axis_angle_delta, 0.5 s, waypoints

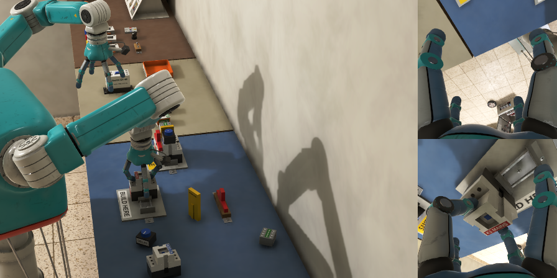R 400 -36 74, 5 15 -99, -95 32 -1, 37, tips 0 -25 121, 78 0 121, 0 25 121, -78 0 121. L 396 217 293, 0 0 -100, 0 -100 0, 126, tips 0 73 123, 73 0 123, 0 -73 123, -73 0 123. Base. Camera -299 -1539 1162, 46 73 -50, 85 -53 0

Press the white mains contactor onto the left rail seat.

right position: -0.2 -0.1 -1.4; rotation: -0.66 0.74 0.11 0.4; gripper: 2.2; thumb: 0.0 3.1 -1.9; index: 0.0 0.0 0.0; middle: 0.0 -4.1 -3.1; ring: 0.0 0.0 0.0
left position: 0.1 0.0 -0.1
base: 0.0 0.0 0.0
